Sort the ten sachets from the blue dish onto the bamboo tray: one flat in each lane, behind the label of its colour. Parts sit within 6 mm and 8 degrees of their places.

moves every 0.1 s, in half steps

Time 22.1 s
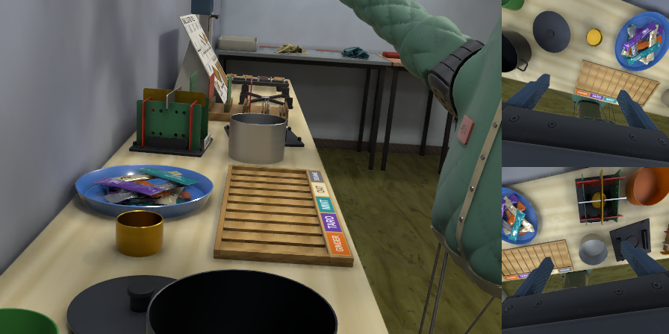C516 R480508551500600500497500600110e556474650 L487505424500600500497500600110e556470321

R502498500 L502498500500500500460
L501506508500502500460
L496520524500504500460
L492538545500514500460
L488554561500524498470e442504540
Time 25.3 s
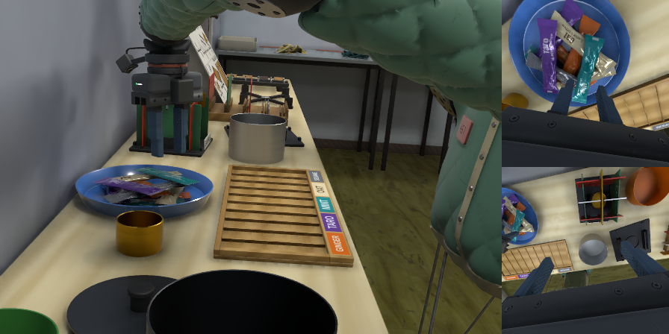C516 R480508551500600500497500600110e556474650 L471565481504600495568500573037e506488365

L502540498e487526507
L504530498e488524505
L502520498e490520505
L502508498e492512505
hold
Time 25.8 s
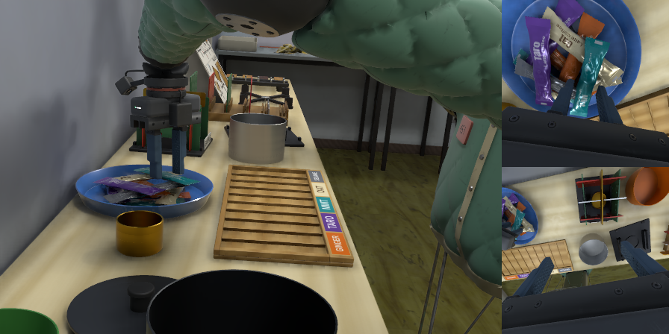C516 R480508551500600500497500600110e556474650 L471573481504600495568501573037e505491365

hold
hold
L502496498500500500483
hold
L502498500
L502498500
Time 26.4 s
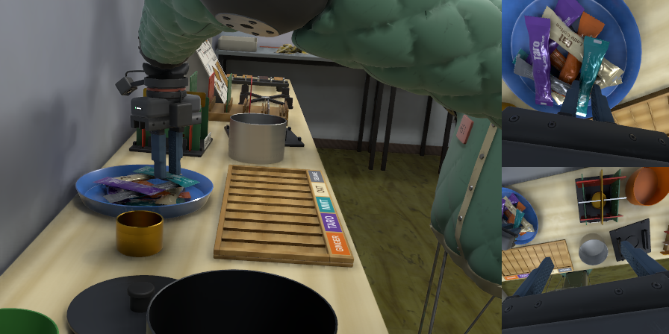C516 R480508551500600500497500600110e556474650 L471573481504600495568501573020e505491365

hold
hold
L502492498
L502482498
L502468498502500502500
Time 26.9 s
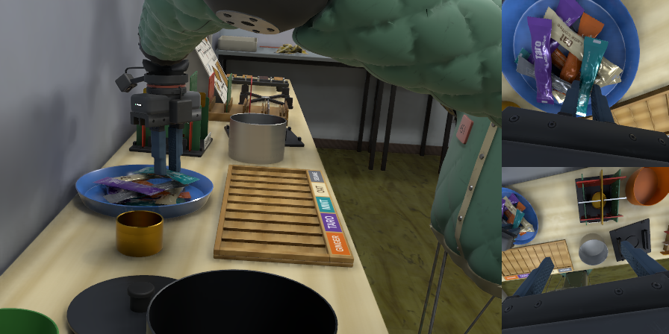C516 R480508551500600500497500600110e556474650 L471571481504600496568500573020e505491365

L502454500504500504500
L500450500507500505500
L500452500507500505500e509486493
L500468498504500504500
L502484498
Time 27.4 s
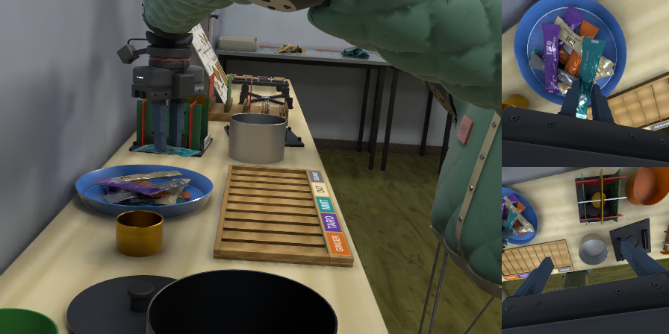C516 R480508551500600500497500600110e556474650 L470560481500600500568500573020e508486362

hold
L502496500
hold
hold
hold
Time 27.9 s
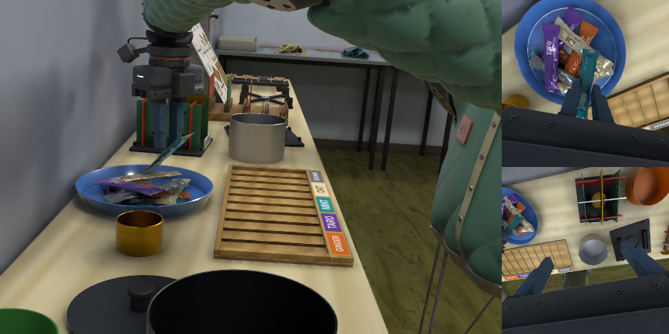C516 R480508551500600500497500600110e556474650 L470560481500600500568500573020e508486362

hold
L502500498
L502512498
L502526498
L504532498
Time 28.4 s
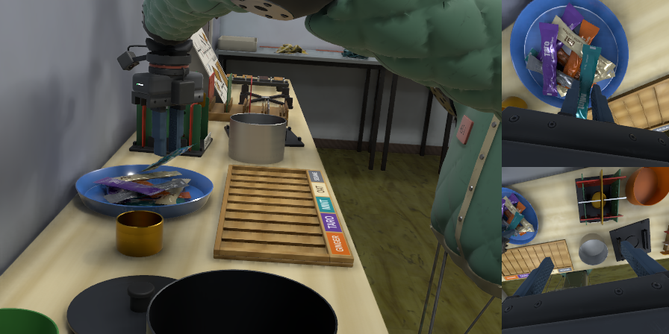C516 R480508551500600500497500600110e556474650 L470564481500600500568500573020e508488362

L504530498
L504524498
L502516498
hold
hold
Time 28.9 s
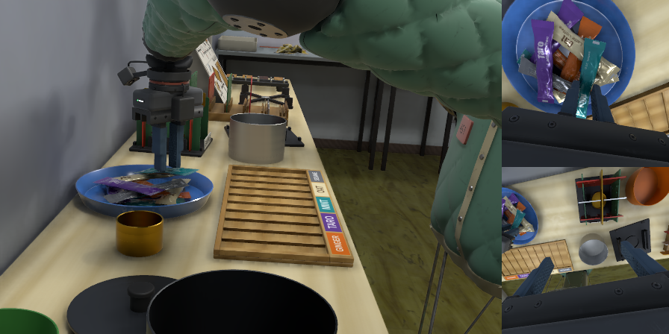C516 R480508551500600500497500600110e556474650 L471570481500600500568500573020e506491362

hold
hold
L502506500500500500514
L500514500e491510511
hold
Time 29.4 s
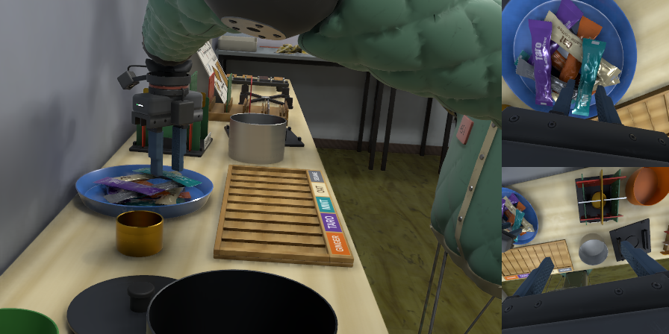C516 R480508551500600500497500600110e556474650 L470572481500600500568500573034e506491362

L502500498
L504498498
hold
hold
hold
L500502500500506496496
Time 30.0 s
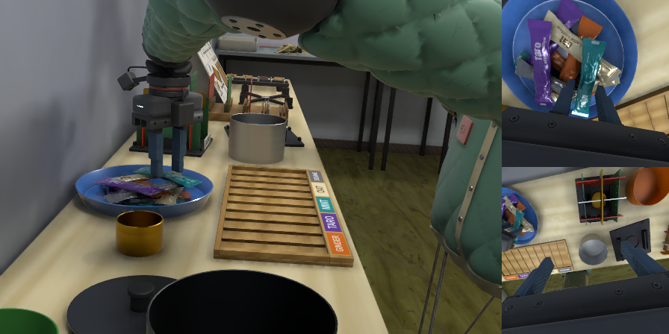C516 R480508551500600500497500600110e556474650 L470572481501600500568500573034e506491362

L500504502499512492500
L502508500499510492500
L504508498499506494500
L504504498500504498500
hold
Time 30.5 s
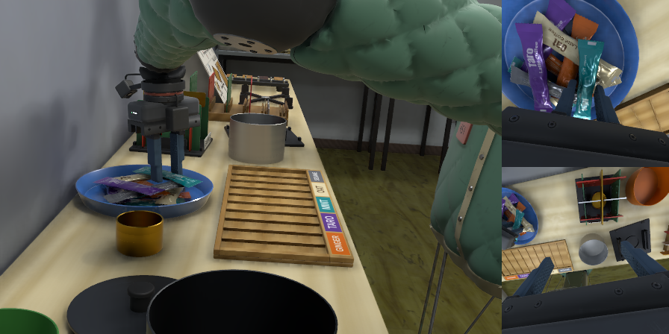C516 R480508551500600500497500600110e556474650 L471574481506600499573496568030e504494363

hold
hold
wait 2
L502498500500500500487
hold
hold
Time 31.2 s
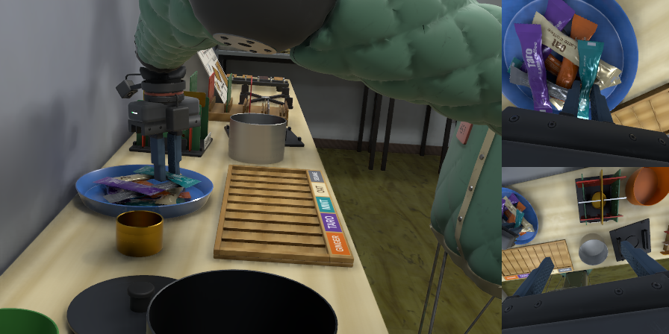C516 R480508551500600500497500600110e556474650 L471574482506600499573496568017e504494364

hold
L502490498
L502480498
L502468498500500502500
L500456498501500506500e506480501
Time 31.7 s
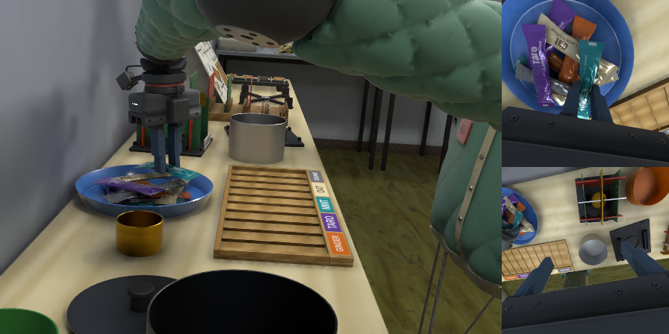C516 R480508551500600500497500600110e556474650 L471571481506600499573497568017e505493363

L500452498501500508500e508476501
L500454500503500508500e506484499
L500466498503500506500
L500484498
hold
